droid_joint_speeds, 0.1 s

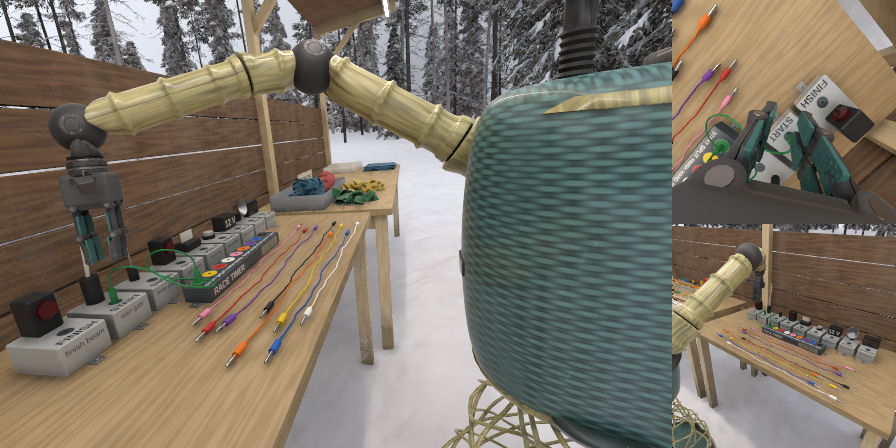R joints 125 0 47 65 -31 -73 102, 855 132 192, -6 11 -99, 87 49 0, 30. Torso joints 494. Base. Camera 251 591 368, 28 -92 -26, -96 -26 -9

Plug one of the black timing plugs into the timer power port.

[0.14, 0.55, 0.12, 0.79, 0.28, 0.45, 0.30, 0.74, -0.001, 0.000, 0.000, 0.00]
